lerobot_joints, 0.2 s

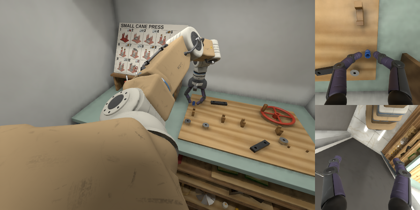R joints 161 17 -126 96 -77 61 65, 347 -216 298, 0 0 -100, 0 100 0, 126, tips 0 -74 146, 0 74 147. L joints -57 126 11 46 -56 49 56, 357 679 35, 0 0 -100, -87 50 0, 27, tips 0 22 146, 0 -22 147. Torso joints 395. Base. Head 80 36. Camera 47 88 479, 14 79 -59, 99 -17 0
{"right_j1.pos": 160.9, "right_j2.pos": 17.1, "right_j3.pos": -126.5, "right_j4.pos": 96.3, "right_j5.pos": -76.8, "right_j6.pos": 61.3, "right_j7.pos": 64.8, "right_grip.pos": 100, "right_thumb_x.pos": 0.0, "right_thumb_y.pos": -74.4, "right_thumb_z.pos": 146.1, "right_index_x.pos": 0.0, "right_index_y.pos": 73.7, "right_index_z.pos": 146.7, "left_j1.pos": -57.1, "left_j2.pos": 126.4, "left_j3.pos": 10.6, "left_j4.pos": 46.4, "left_j5.pos": -56.3, "left_j6.pos": 48.6, "left_j7.pos": 55.8, "left_grip.pos": 22, "left_thumb_x.pos": 0.0, "left_thumb_y.pos": 22.3, "left_thumb_z.pos": 145.9, "left_index_x.pos": 0.0, "left_index_y.pos": -21.6, "left_index_z.pos": 146.6, "t1.pos": 394.6, "forward.pos": 0.0, "left.pos": 0.0, "turn_left.pos": 0.0, "pan.pos": 80.2, "tilt.pos": 36.2}

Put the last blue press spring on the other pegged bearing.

{"right_j1.pos": 160.9, "right_j2.pos": 17.0, "right_j3.pos": -126.5, "right_j4.pos": 96.3, "right_j5.pos": -76.8, "right_j6.pos": 61.3, "right_j7.pos": 64.8, "right_grip.pos": 100, "right_thumb_x.pos": 0.0, "right_thumb_y.pos": -74.4, "right_thumb_z.pos": 146.1, "right_index_x.pos": 0.0, "right_index_y.pos": 73.6, "right_index_z.pos": 146.8, "left_j1.pos": -57.8, "left_j2.pos": 126.3, "left_j3.pos": 10.9, "left_j4.pos": 46.2, "left_j5.pos": -55.8, "left_j6.pos": 48.6, "left_j7.pos": 56.0, "left_grip.pos": 17, "left_thumb_x.pos": 0.0, "left_thumb_y.pos": 19.3, "left_thumb_z.pos": 144.9, "left_index_x.pos": 0.0, "left_index_y.pos": -16.6, "left_index_z.pos": 145.6, "t1.pos": 394.6, "forward.pos": 0.0, "left.pos": 0.0, "turn_left.pos": 0.0, "pan.pos": 80.1, "tilt.pos": 36.2}
